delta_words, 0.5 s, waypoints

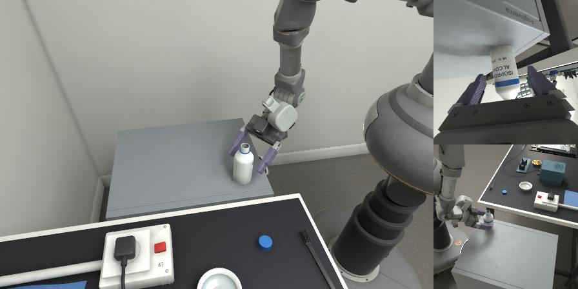R 85 535 536, -55 58 -61, 73 -2 -68, 90. Camera 542, 0 67 75, 100 -1 0

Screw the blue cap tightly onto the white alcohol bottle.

R right 20 up 100 near 10 tipaway 6 tipright 5
